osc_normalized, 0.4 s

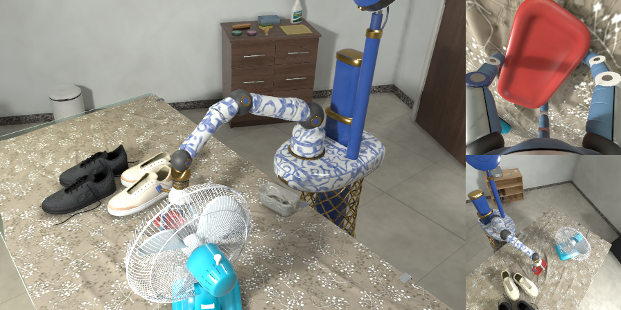R 705 -1 28, 15 10 -98, -99 3 -15, 127, tips 0 -74 148, 67 39 147, -54 33 147. Camera 1307 1118 1154, -50 -67 -55, -80 60 0

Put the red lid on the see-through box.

[0.000, 0.004, 0.000, 0.000, 0.000, 0.001, -0.51, 0.000, 0.018, -0.002, 0.004, -0.005, -0.009, 0.001, -0.020, -0.005]
